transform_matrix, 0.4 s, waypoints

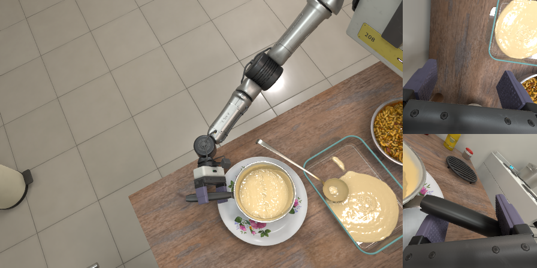R 768 -18 99, 51 85 -8, 61 -30 73, 74. L 304 490 284, 37 6 -93, -19 -97 -14, 94. Camera 818 185 1178, -14 -35 -93, -78 62 -11
right matrix: -0.603 0.611 0.513 0.768 0.424 -0.300 0.855 -0.018 0.676 0.733 -0.078 0.099; gripper: 0.074
left matrix: 0.912 -0.188 0.366 0.304 -0.226 -0.972 0.062 0.490 0.344 -0.139 -0.929 0.284; gripper: 0.094

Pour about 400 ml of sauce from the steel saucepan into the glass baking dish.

right matrix: -0.571 0.645 0.509 0.769 0.405 -0.319 0.857 -0.018 0.715 0.695 -0.079 0.093; gripper: 0.072
left matrix: 0.911 -0.187 0.366 0.305 -0.225 -0.972 0.062 0.489 0.345 -0.139 -0.928 0.284
